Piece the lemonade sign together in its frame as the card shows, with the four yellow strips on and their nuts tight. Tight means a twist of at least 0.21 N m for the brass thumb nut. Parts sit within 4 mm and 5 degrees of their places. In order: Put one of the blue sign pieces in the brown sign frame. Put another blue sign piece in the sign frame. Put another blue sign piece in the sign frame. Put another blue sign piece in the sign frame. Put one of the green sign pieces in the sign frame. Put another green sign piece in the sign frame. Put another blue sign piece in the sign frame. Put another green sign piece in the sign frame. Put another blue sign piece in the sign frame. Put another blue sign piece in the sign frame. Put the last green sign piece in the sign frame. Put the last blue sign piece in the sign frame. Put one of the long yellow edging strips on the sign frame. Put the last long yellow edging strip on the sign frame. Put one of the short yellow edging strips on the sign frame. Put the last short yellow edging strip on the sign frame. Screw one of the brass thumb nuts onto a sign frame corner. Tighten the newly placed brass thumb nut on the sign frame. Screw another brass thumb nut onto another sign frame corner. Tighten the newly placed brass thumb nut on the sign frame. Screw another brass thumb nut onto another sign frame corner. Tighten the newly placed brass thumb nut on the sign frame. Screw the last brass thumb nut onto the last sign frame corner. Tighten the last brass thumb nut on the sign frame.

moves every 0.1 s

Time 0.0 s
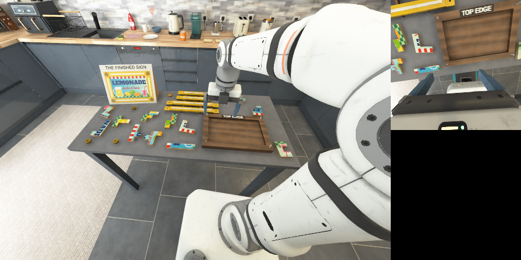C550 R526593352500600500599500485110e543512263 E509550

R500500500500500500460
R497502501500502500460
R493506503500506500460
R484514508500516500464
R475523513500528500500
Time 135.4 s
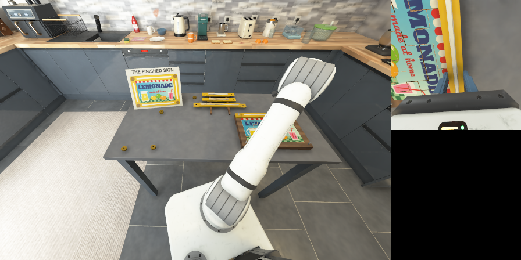C550 R627639398500600499501501600035e573544332 E482550

hold
hold
R500500501501500500514
R500500501501500500511
hold
hold
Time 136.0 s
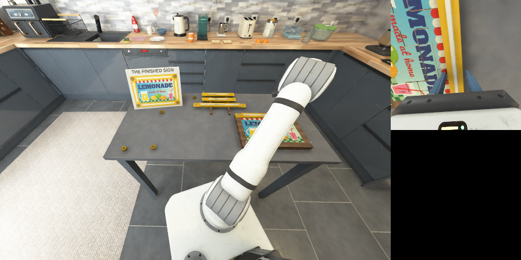C550 R627639399500600500501500600047e573544332 E482550

hold
hold
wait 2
R500493500
R499486500500500500506
R494479502
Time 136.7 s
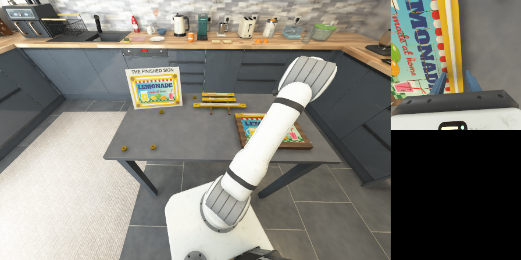C550 R627636399500600500501500600046e573542331 E482550

R487476506
R473482512
R460491517
R451498522
R447499524
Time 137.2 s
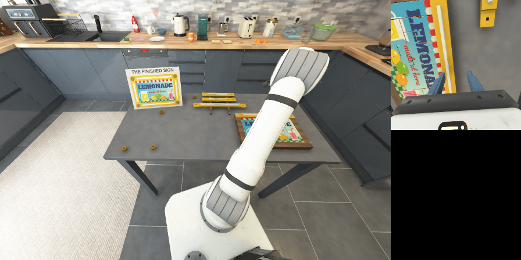C550 R611629406501600500501500600052e564538332 E482550

R446500524
R446500525500501501500
R445500525
R445500524
R446499524
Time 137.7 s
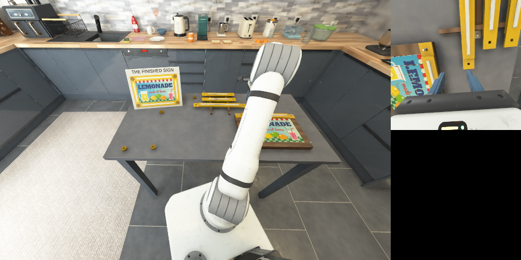C550 R581629419500600500502500600052e551537338 E482550

R449501523
R458506519
R469511514
R483514508
R494514503
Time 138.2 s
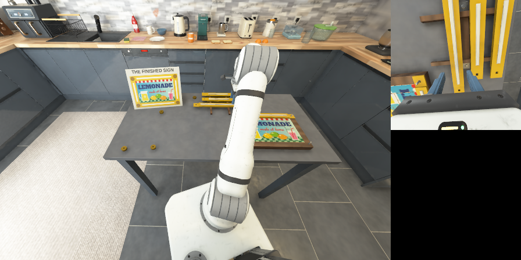C550 R561633428500600500502500600052e543540343 E482550

R499508500
hold
hold
R500500500
R500501500
R500504500
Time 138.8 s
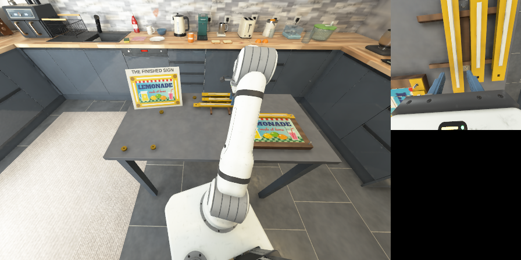C550 R561635428500600500502500600052e543540344 E482550

R500508501
R501513501500499500500
R501516501
R500514501
R500510500
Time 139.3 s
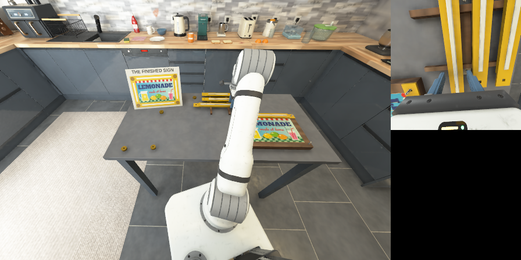C550 R561642428500600500501500600052e543543346 E482550

R500505500
hold
hold
R500499499500500500460
R500499499500500500460
R500500500500500500460
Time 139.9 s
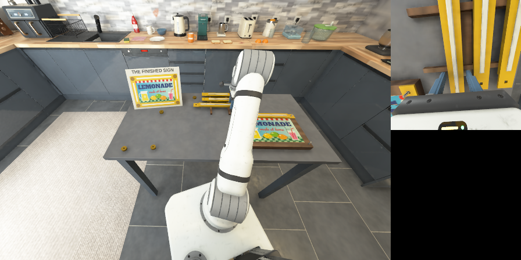C550 R561643428500600500501500600044e543543347 E482550

R500500500500500500460
R500500500500500500464
hold
hold
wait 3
R500493500
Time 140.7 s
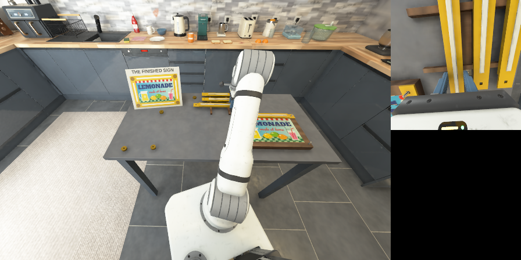C550 R561643428500600500501500600035e543543347 E482550

R500485499
R502473497
R507466492
R517471481500500500500
R526483468
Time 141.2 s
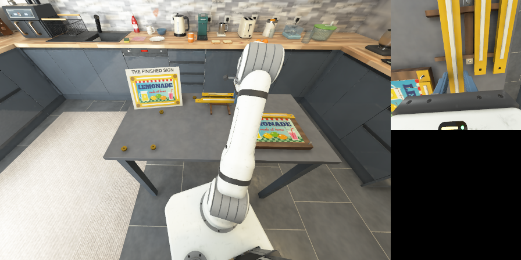C550 R566630422500600500501500600035e544537340 E482550

R534493459
R538498454
R539500452
R539499451
R540499451
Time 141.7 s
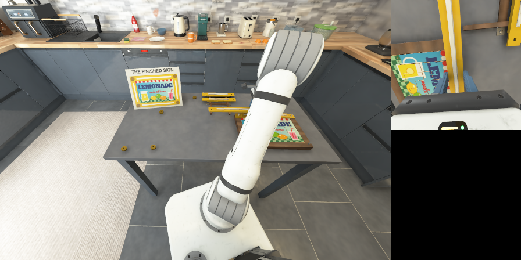C550 R587629398500600500501500600035e550528325 E482550

R540500452
R540500452
R540499452
R539499452
R539500452
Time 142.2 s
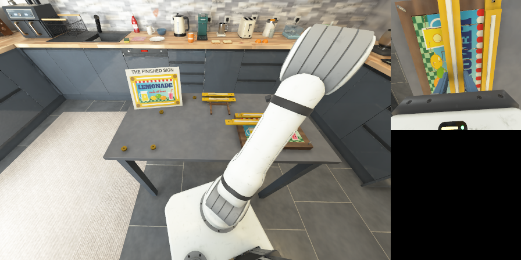C550 R609629372500600501501499600035e556523312 E482550

R539500453
R539500454
R533500461
R525502470
R515506483
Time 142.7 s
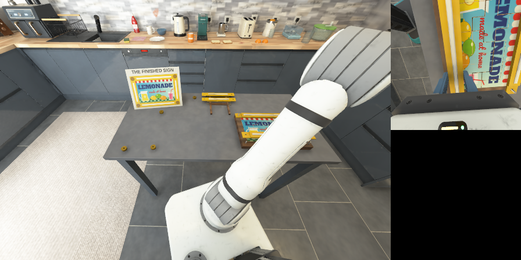C550 R626629352500600500501500600035e562522303 E482550

R507509493
R502507498
hold
hold
hold
R499499497
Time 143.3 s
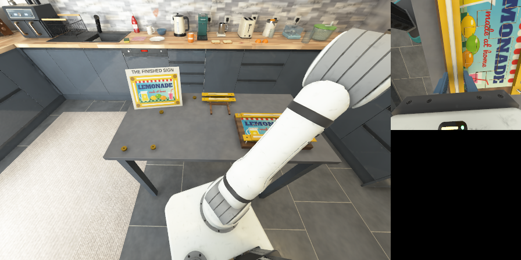C550 R627632350500600500501500600035e564523303 E482550

R499499494500500499500
R500498492500500498500
R500498493500500498500
R500501495
R500503498
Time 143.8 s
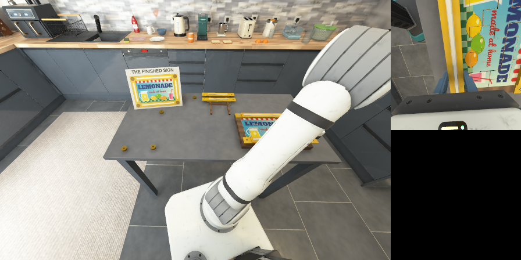C550 R627632347503600500501500600035e562522301 E482550

R500503500
R500503500
R500503500
R500503500
R499503500
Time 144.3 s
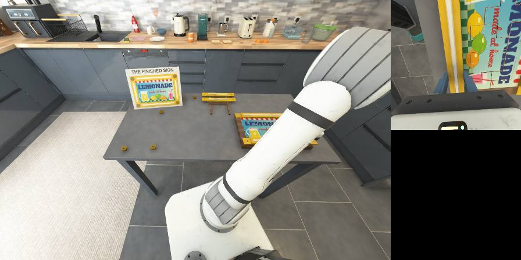C550 R627634347503600500501500600035e563522302 E482550

R499503500
R500503500
R500504500
R500505499500500501500
R500506499
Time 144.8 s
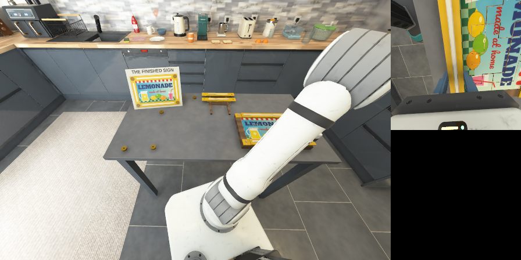C550 R627636347503600500501500600035e564523303 E482550

R500506499500500502500
R500505499
R500505499
R500505499
hold
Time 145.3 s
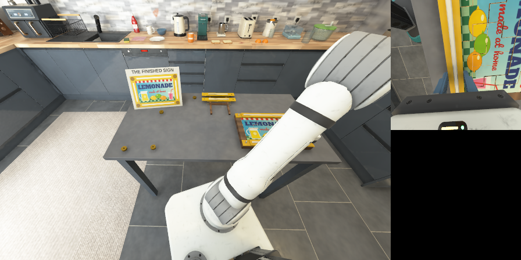C550 R627639347500600500501500600035e566524303 E482550

R500501499
R500500499500500500500
hold
hold
R500501499500500500514
R500501499500500500511
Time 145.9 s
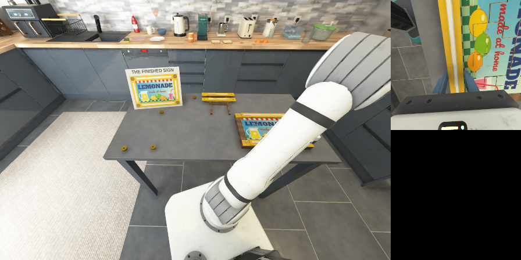C550 R627639347500600500501500600043e566524304 E482550

R500500499
hold
hold
hold
R500492500
R499484501500500500506
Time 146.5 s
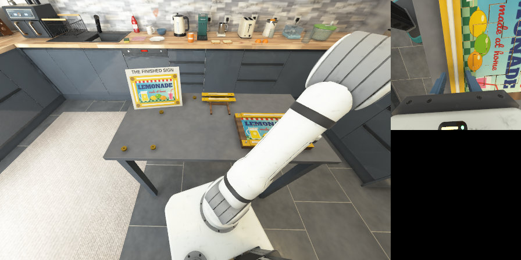C550 R626637347500600500501500600046e566524303 E482550

R494477507
R488475516
R477483529
R467494540
R461499548
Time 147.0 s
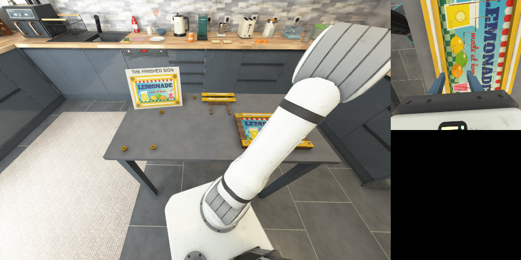C550 R615629361500600500501500600052e558521305 E482550

R460500551
R459500551
R459500551
R459500551500501500500
R459500551
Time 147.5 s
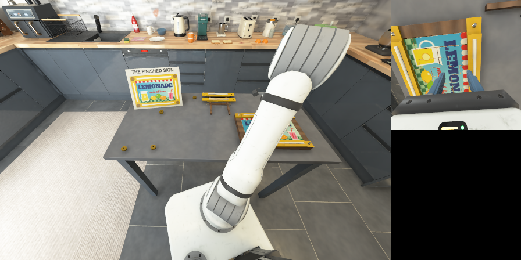C550 R595629385500600500502500600052e552524317 E482550

R459501552
R459501551
R459500551
R459500551
R459500551
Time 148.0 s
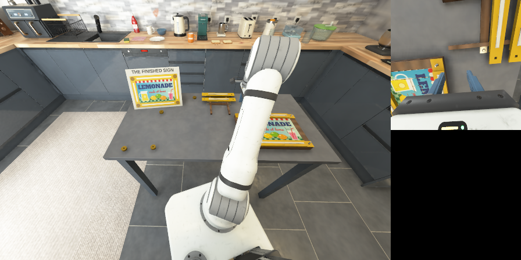C550 R570629415500600499502501600052e546532333 E482550

R459500551
R459500551
R460501549
R466506542
R475510532
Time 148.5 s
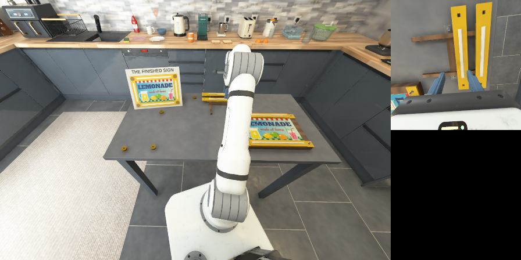C550 R551630438500600499502501600052e538546350 E482550

R486514519
R494515508
R498510502
R500503500
hold
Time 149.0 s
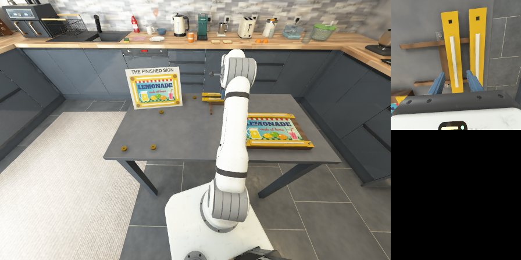C550 R547635444500600500502500600052e537551355 E482550

hold
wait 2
R500504500
R500508500
R500513499
R500516499500499500500
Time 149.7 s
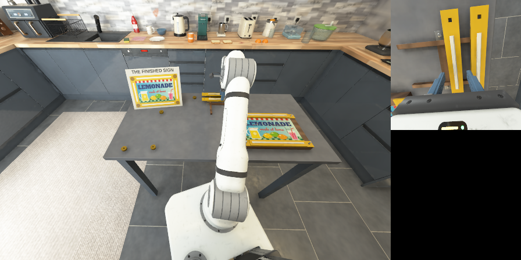C550 R547639444500600500502500600052e537552355 E482550

R500514500
R500510500
hold
R500501500
R500500500
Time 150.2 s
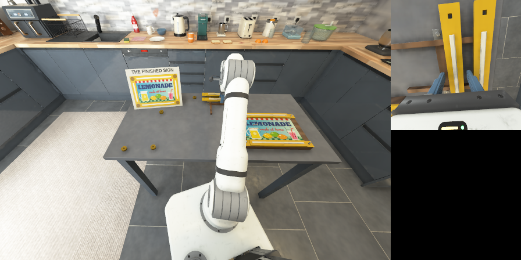C550 R547643444500600500501500600052e537553357 E482550

R500500500500500500460
R500499499500500500460
R500499500500500500460
R500500500500500500460
hold
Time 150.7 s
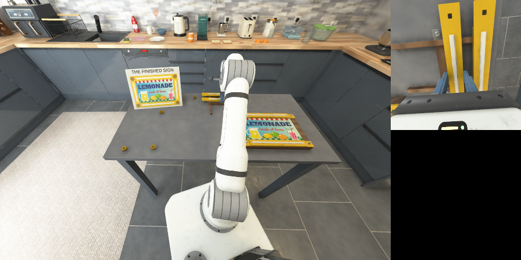C550 R547643444500600500501500600035e537553357 E482550

hold
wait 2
R500492500
R500483499
R502472495
R504466488500502500500
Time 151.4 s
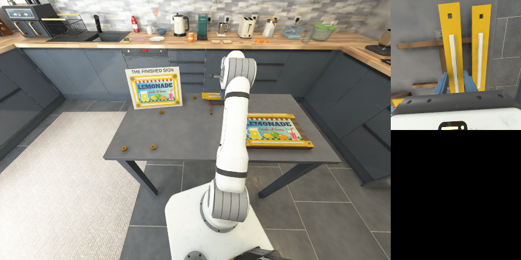C550 R547637443500600500501500600035e537551354 E482550

R509472473500511500500
R513484457500521500500
R517494446500530500500
R519498440500537500500
R519499438499542500500
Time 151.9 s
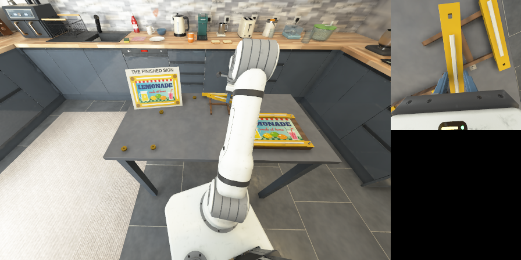C550 R554629420500600501543499590035e539533336 E482550

R519499438499544500500
R519500438499545500500
R519500438499544500500
R519499438500542500500
R519499441500538500500
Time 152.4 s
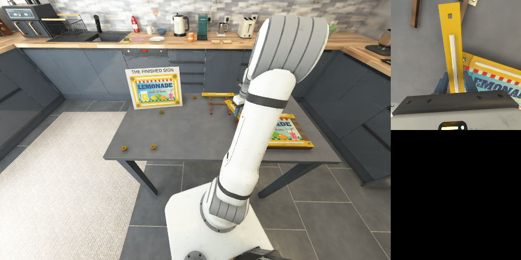C550 R565629387500600501595500530035e540520312 E482550

R516501450499529500500
R512504461499519500500
R508509477499510500500
R504512490
R501509499
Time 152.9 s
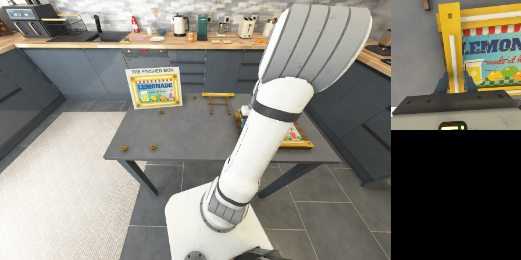C550 R571631369500600500600500499035e540516303 E482550

R500503500
hold
hold
R496500501499500500500
R493500500498500500500
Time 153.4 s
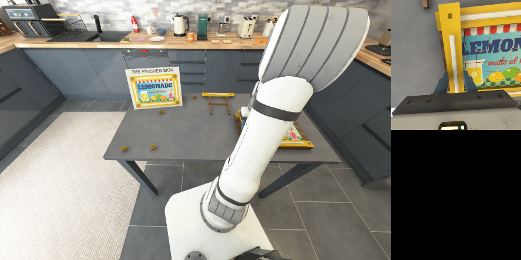C550 R570633369500600499600500499035e540517303 E482550

R492499500498500500500
R492500500498500500500
R495501500
R498503500
R500503500
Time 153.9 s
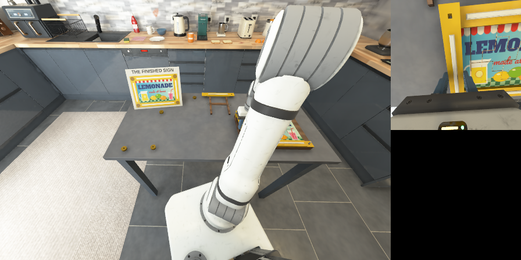C550 R567634369500600497600500499035e539517304 E482550

R500503500
R500503500
R501503500
R501502500
R500502500
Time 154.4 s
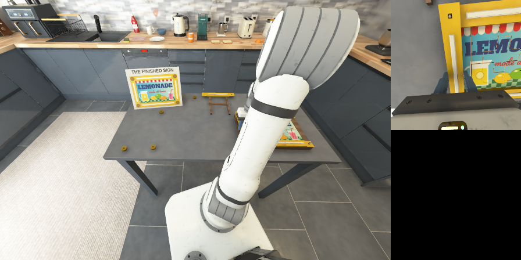C550 R567635369500600497600500499035e539517305 E482550

R500502500
R500503500
R499503500501500500500
R498502500502500500500
R499502500502500500500
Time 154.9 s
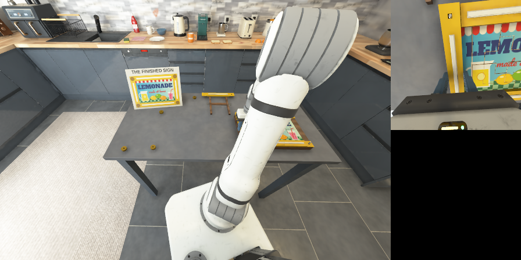C550 R567637369500600498600500499035e539517305 E482550

R499503500502500500500
R499505500
R499505499
hold
R499501500
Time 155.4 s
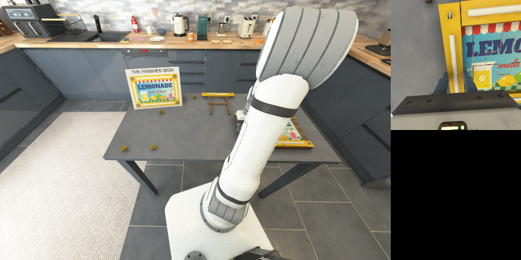C550 R567639369500600500600500499035e540517306 E482550

hold
hold
R499500500500500500514
R499500500500500500511
hold
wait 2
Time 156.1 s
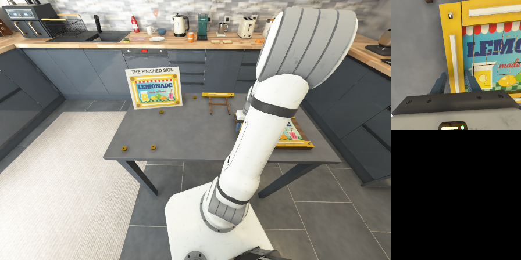C550 R567639369500600500600500499046e540517306 E482550

hold
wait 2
R500493500
R500485501500500500506
R499478507500498500500
R497476517500496500500
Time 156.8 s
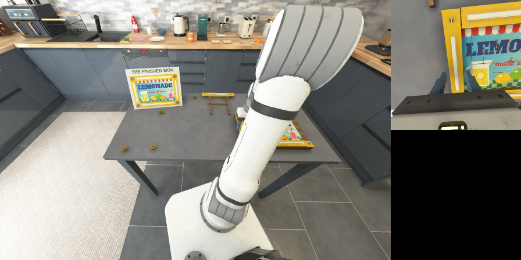C550 R566633370500600500600500500048e538516303 E482550

R493483533500489500500
R490493547500481500500
R488499557500474501500
R487501561500469501500
R487501562501466500500
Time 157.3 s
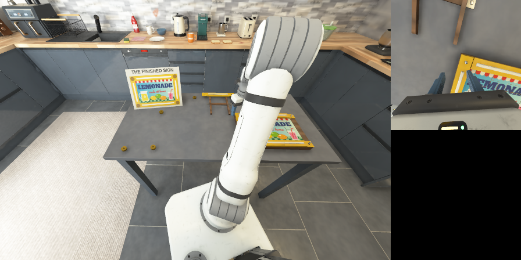C550 R561629395500600499593500537052e539522319 E482550

R487500562501464500500
R487500562501462500500
R487500562501462500500
R487500562500464500500
R487500562500465500500
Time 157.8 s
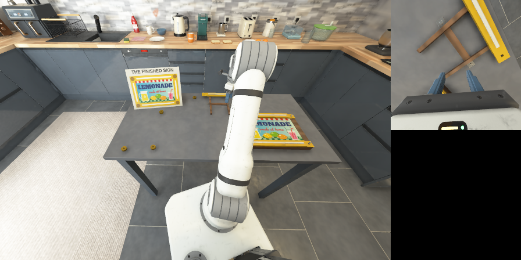C550 R553629429500600499548501588052e539538343 E482550

R488501562501468500500
R488502559501472501500
R490506550501479501500
R493511538501486500500
R496514521501493500500
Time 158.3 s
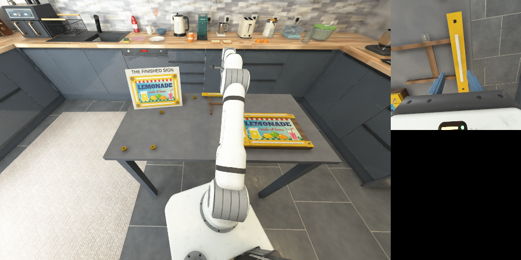C550 R547631456500600499504501600052e537566364 E482550

R499514509
R500509502
hold
hold
hold
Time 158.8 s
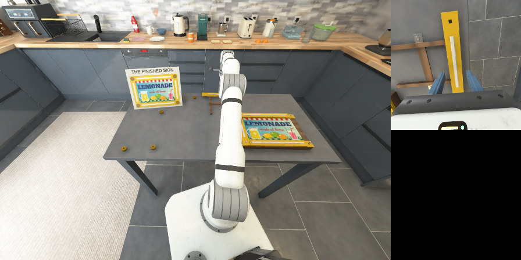C550 R547635459500600500503500600052e537570366 E482550

hold
hold
R500503500
R499508500500499500500
R499513500
R499515499500499500500
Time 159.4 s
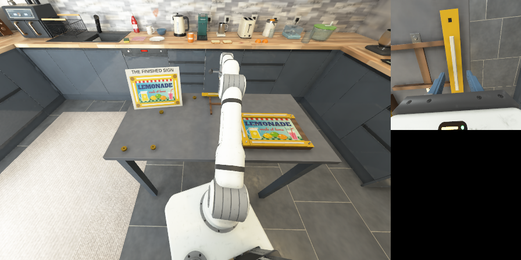C550 R546639459500600500502500600052e537570367 E482550

R500514499
R500510500
R500505500
hold
hold
R500500500500500500460
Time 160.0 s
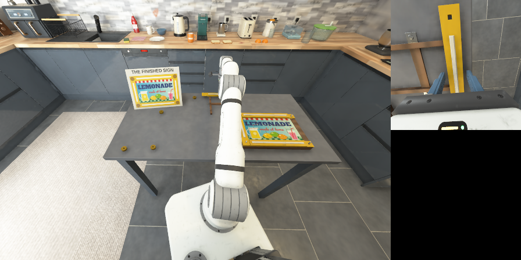C550 R546643459500600500501500600052e537571367 E482550

R500500500500500500460
R500500499500500500460
R500499499500500500460
R500499500500500500490
R500500500500500500490
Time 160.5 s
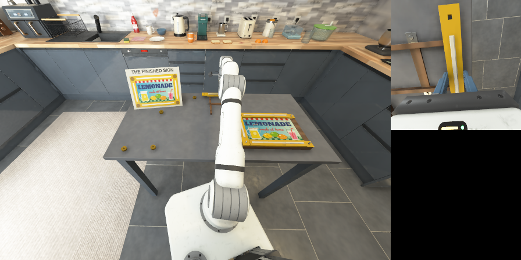C550 R546643459500600500501500600035e537571367 E482550

R500500500500500500490
hold
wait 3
R500492500
R501483499
R503472496
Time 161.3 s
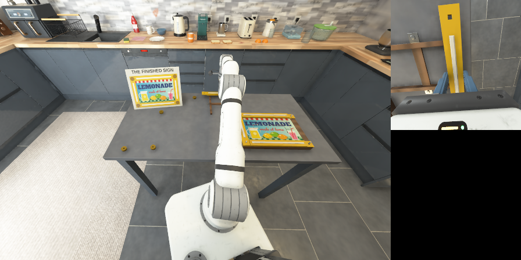C550 R546640458500600500501500600035e537570366 E482550

R509466491500501500500
R521472481500506500500
R532485470500511500500
R540494461500515500500
R545497457500518500500
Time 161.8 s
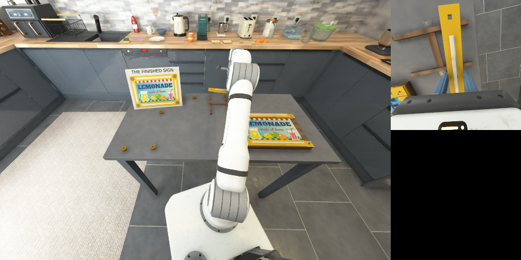C550 R559629447500600500516500599035e543554356 E482550

R547498456500521500500
R547499456499523500500
R546500456499524500500
R547500456499525500500
R547499456499526500500
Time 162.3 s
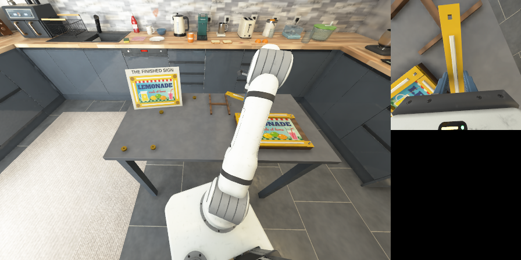C550 R585629423499600500556500583035e553540341 E482550

R547499456500526499500
R546499456500526499500
R546499456499526500500
R547500457499525500500
R547500457500524500500
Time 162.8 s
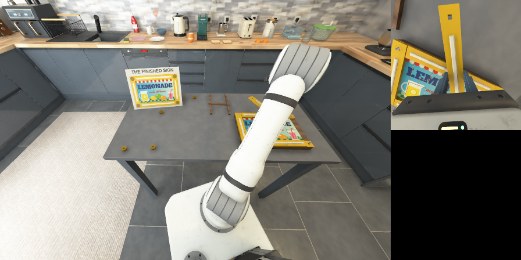C550 R611629400500600500588500547035e563535328 E482550

R547499456500524500500
R547499456499523500500
R546500457499520499500
R544501458500518499500
R538501464500514500500
